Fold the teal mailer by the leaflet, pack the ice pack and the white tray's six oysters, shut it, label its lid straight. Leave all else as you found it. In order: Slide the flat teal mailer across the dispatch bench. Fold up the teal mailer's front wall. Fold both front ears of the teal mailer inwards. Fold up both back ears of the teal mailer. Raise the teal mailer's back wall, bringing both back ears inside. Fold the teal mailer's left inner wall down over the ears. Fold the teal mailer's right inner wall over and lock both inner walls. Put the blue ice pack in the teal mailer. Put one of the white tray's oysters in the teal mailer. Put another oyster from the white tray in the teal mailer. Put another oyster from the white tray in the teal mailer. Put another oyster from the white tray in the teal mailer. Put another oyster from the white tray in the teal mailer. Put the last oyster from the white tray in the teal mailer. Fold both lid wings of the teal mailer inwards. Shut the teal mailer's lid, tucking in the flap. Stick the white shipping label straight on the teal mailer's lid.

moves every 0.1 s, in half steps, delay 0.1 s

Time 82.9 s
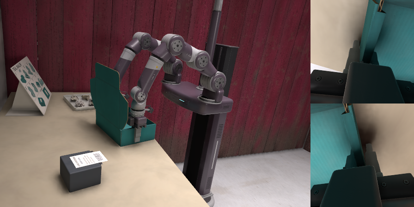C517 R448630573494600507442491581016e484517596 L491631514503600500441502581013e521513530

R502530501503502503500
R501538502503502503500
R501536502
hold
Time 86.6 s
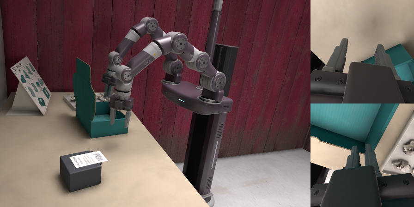C517 R444603590487599500408488537009e490496615 L474606495497600500401497511066e524510527

R617482513504420507500 L572494387499404504508
R617482511507420506500 L572496387499404504500
R615484510505424505491 L571496391497408503506
R597488509503436505500 L559496410498422501500
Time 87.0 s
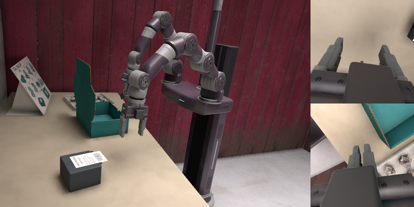C517 R469599593482598494404481478000e508485620 L489605471495600498419494442080e533510515

R572490509503452505500 L542496435498442501500
R542496505502472501500 L522498463498468501500
R514500502501490498500
hold
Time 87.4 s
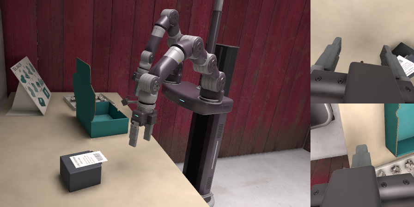C517 R482597594481598490415479451000e518481625 L497605459495600495444493417080e538512508

R501500502
L501498502500500500500
hold
hold
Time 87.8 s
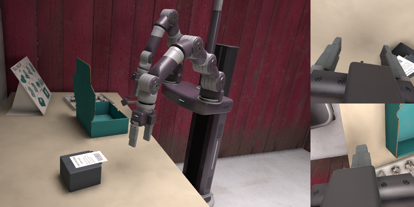C517 R482597594482598490415479451000e518481625 L497605459495600495444493417080e538512508

R501500504
hold
R501498502
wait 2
B502502500
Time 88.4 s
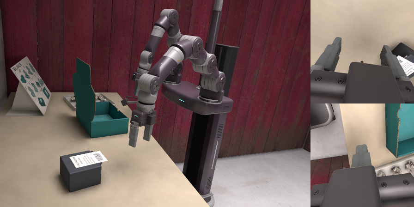C517 R482597594482598490415479451000e518481625 L497605459495600495444493417080e538512508

B507507500
B515515500
B523523500
B530529500
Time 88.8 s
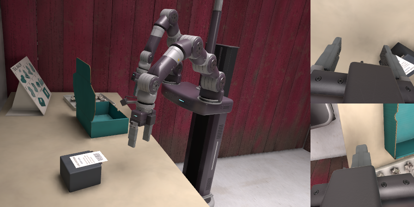C517 R481597591482598489415479451000e517481621 L496604456495600494444493417080e537512504

B536535501
B540540501
B544544500
B546546500
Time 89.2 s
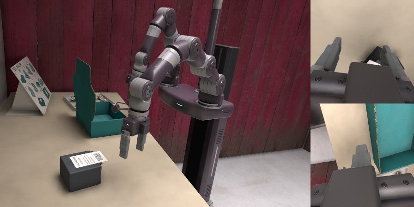C517 R475597569482598489415479451000e512481600 L491605434495600495444493417080e532512483

B547546501
B546545501
B545544500
L503494505 B542541500
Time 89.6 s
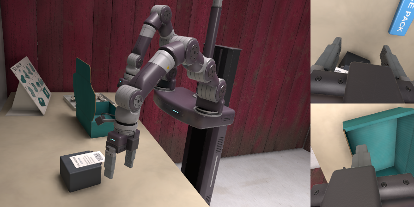C517 R467597541482598490416479451000e504481573 L483606406495600495444493417080e525512456

B536536500
B531530500
B525524500
B517517501
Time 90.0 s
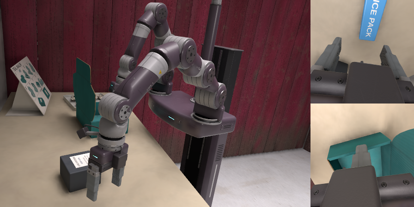C517 R462597518482598490416479451000e498481551 L477605383495600495444493417080e519512433

B509510500
hold
hold
hold
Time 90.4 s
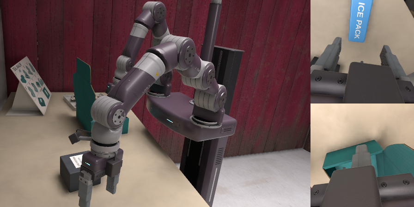C517 R460597512482598490416479451000e497481544 L476605377495600495444493417080e517512427

hold
hold
hold
hold
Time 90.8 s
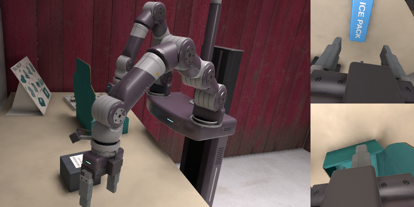C517 R460597512482598490416479451000e497481544 L476605377495600495444493417080e517512427

hold
L506518502501500498500
L509542498503500497500
L511556497505500495500
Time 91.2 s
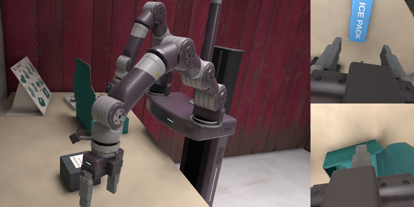C517 R460597512482598490416479451000e497481544 L476607377496600495444494417080e517513426

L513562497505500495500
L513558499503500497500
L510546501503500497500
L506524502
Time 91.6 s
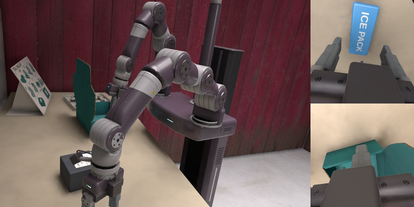C517 R460597512482598490416479451000e497481544 L479620376499600499444499417080e515522422

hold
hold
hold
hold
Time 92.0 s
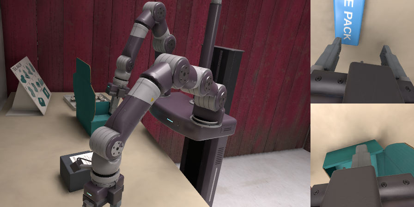C517 R460597512482598490416479451000e497481544 L479623376500600500444500417080e514525421

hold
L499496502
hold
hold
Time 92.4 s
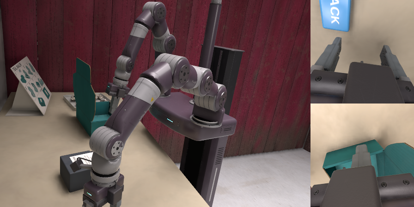C517 R460597512482598490416479451000e497481544 L479623376500600500444500417080e514525421

hold
L526498505
L552498508
L577498508499498502500
L591500510
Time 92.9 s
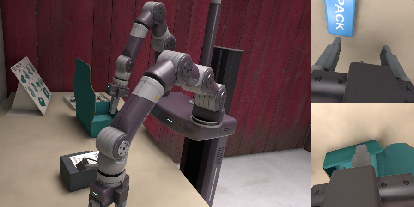C517 R460597512482598490416479451000e497481544 L485623377500600500444500417080e517521421

L582500510
L562498508
L534498505
hold
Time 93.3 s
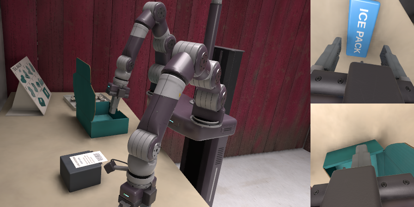C517 R460597512482598490416479451000e496481544 L501623379499600500445499417080e526514420

hold
L499498502
L501502502501498498492
L509518498
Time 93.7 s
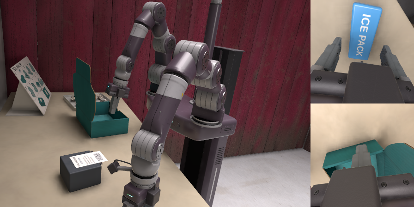C517 R460597512482598490416479451000e496481544 L502624379499600500445499417080e526514420

L514536495501498498500
L511544497
L504542501498498499500
L501524502
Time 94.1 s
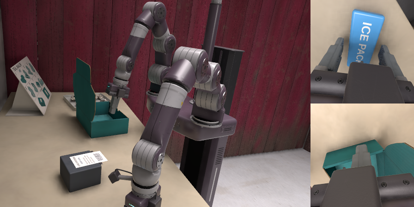C517 R460597512482598490416479451000e496481544 L504631378501600501446501416072e526519417

hold
hold
L501496502500500500492
hold
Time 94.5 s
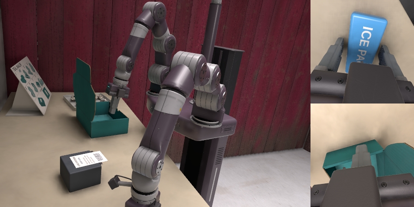C517 R460597512482598490416479451000e497481544 L505634378501600500447500415072e525521416

hold
L499498502500500500492
hold
L501498502500500500492
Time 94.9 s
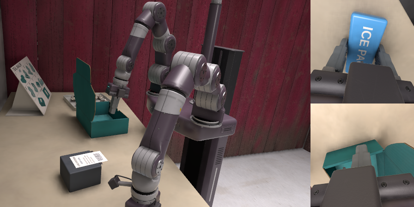C517 R460597512482598490416479451000e496481544 L504634378501600500447501415056e525521416

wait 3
L501498502500500500492
hold
hold
R490498522 L499476502
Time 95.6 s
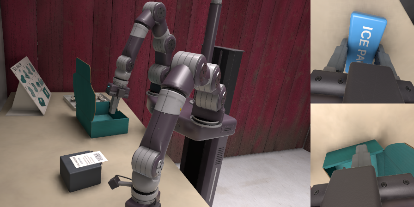C517 R460597512482598490416479451000e496481544 L505634378501600500447501415054e525521416

R475498547 L499454502
R462498571 L499434502
R454500585 L501424504
R449498592 L501430504
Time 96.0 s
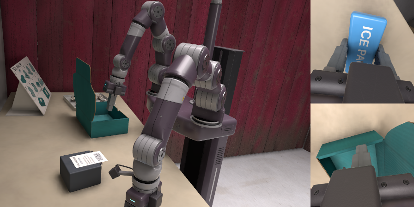C517 R454597523482598489416479451000e495480547 L504624378501600500447500415054e527516419

R451498588 L501448502
R459500576 L500470500
R470500558 L501490502
R482500535
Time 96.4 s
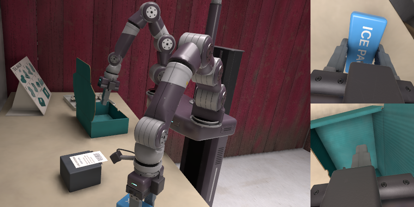C517 R444597539483598488416479451000e491481554 L504615378501600500447501415054e529509422

hold
hold
hold
B499498500
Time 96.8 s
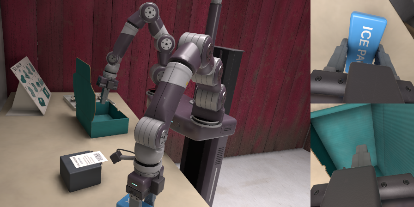C517 R443597542482598489416479451000e490482555 L505615378501600500447501415054e529509422

B496491500
B492480500
L500492506 B489470500
R499500512 B485461500
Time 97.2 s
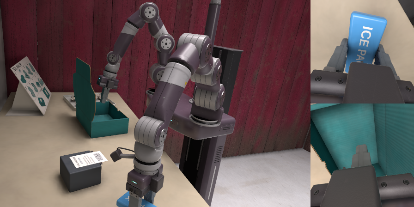C517 R442597547482598490416479451000e489482560 L504615383501600501447501415054e528509427

B482453500
B479447500
B477443500
B477441500
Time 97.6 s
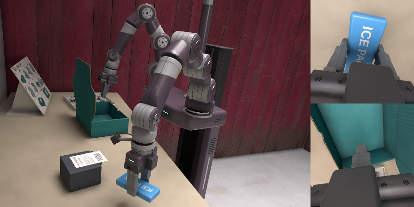C517 R438597571482598489415479451000e486482581 L500615407501600500447501415054e525508448

B477439500
B476439500
B477442500
B479446500
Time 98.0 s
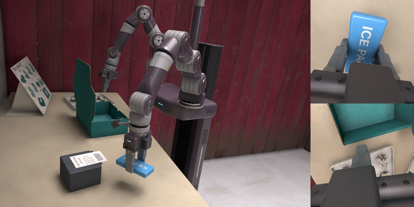C517 R434597595482598489415479451000e481482609 L496615431501600500447501415054e520509475

B482452500
B484459500
B487468500
B491477500
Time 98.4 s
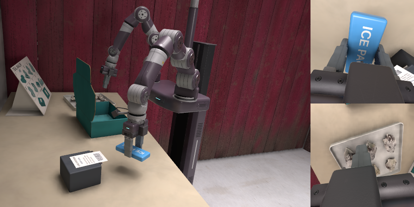C517 R430597621482598489415479451000e477482631 L492614457501600500447500415054e516509498

B495487500
hold
hold
hold
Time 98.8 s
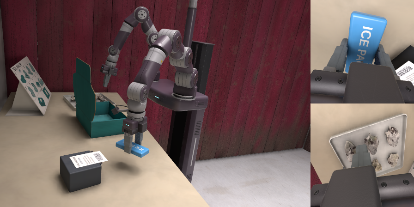C517 R429597625482598489415479451000e476482638 L491614461501600500447501415054e515509505

hold
hold
hold
hold
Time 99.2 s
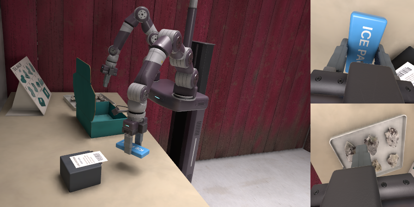C517 R430597625482598489416479451000e476482638 L491614461501600500447501415054e515509505

hold
L488494528499504502500
L474490559499508502500
L462486589500512500500
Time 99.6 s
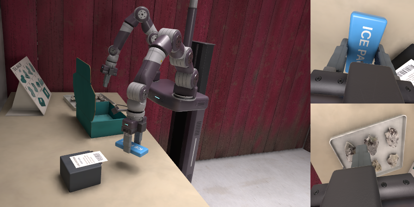C517 R430597625482598489415479451000e476482638 L489614465500600500445500417054e515508506

L455484606502514501500
L454482616502514501500
L455482621502516501500
L455482622502516501500
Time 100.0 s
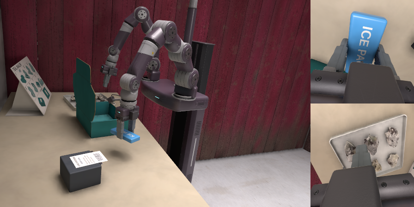C517 R429597625482598489415479451000e476482638 L479611487500600499437500423054e510500519

L455484622502516501500
L453484620502516501500
L450486617502516501500
L444488617502518501500
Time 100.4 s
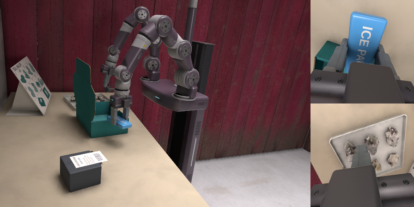C517 R429597625482598489415479451000e476482638 L469608513500600499428500431054e505495534

L438490616502518501500
L431492610504516501500
L425496604504516501500
L416500598501516504500
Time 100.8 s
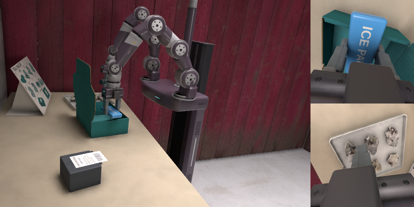C517 R429597625482598489415479451000e476482638 L454607537501600499420500441054e498495547

L416502589498514508500
L425502571494512513500
L441502549491510518500
L468500527494506515500
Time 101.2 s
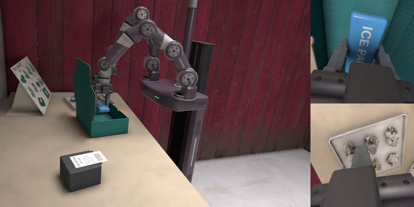C517 R429597625482598489415479451000e476482638 L437608554494600496414493449054e490500558

L491500510
L500498500
L501498498
L501500498
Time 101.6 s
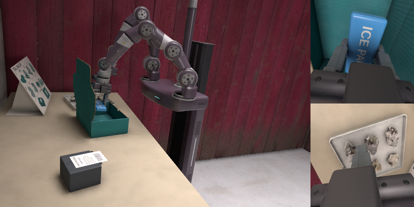C517 R429597625482598489415479451000e476482638 L434608556490599494414488451054e490501561

L497520495
L490542491
L485562488
L483572485498500501500
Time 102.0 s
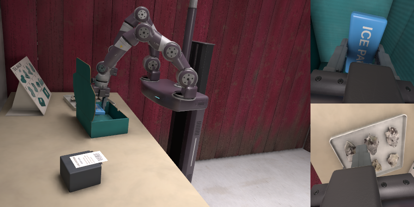C517 R429597625482598489415479451000e476482638 L432615555490599494414488451054e487505560

L489564489
L497552495
L501540498
L502532501
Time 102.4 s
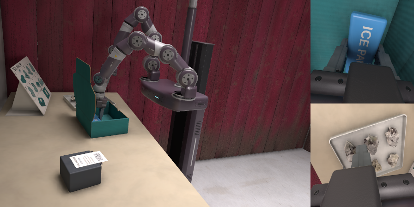C517 R429597625482598489415479451000e476481638 L430629553490599493414488451054e480515559

L502518501
L502504501
hold
hold
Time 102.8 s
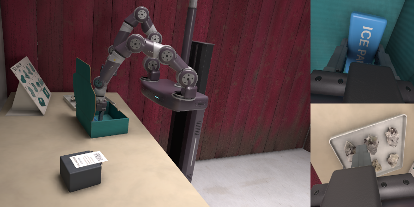C517 R429597625482598489415479451000e476482638 L430632553489599493414488451054e478519559

hold
hold
L502498499
L503498497
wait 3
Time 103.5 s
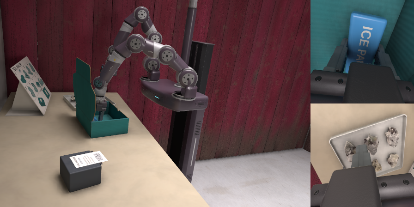C517 R429597625482598489415479451000e476482638 L430632553489599493414488451054e478519559

R501500502504500493530 L502498501500500500511
R501502504509500484540 L502494501
R500504506511500480540 L508468502503500497500
R502504509513502481532 L513438506506500493500
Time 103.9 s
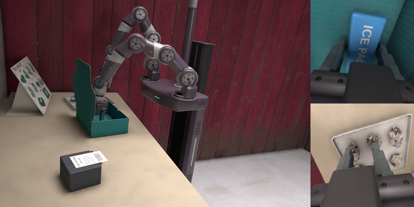C517 R429597626490599493414488450051e474482638 L431631553490599494414488451065e478518559

R501510521510502486500 L519414507506500491500
R496520536506502491500 L521402506507504489500
R492536562503506497500 L528406489505530489500
R487550579500508500500 L535420468503560490500
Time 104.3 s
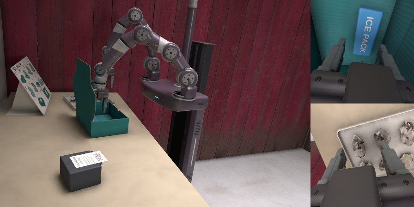C517 R428601632500600500413500451072e467484637 L434613554496600498411495454065e485507558

R491560574500506500500 L538444450502580494500
R494562554502504501500 L539466440501592496500
R500562525 L540474434499598498500
R506554500501502502500 L540476436498598499500
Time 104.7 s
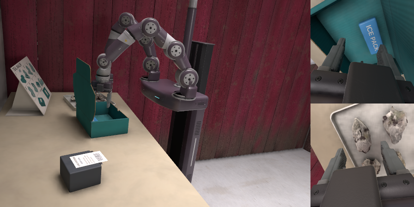C517 R426613645501600499411500455072e455492645 L441602545499600501400499505065e493498553

R508532494 L540476434498600499500
R505510497 L540476434498600499492
L540476436496598501500
L538476436491598502484
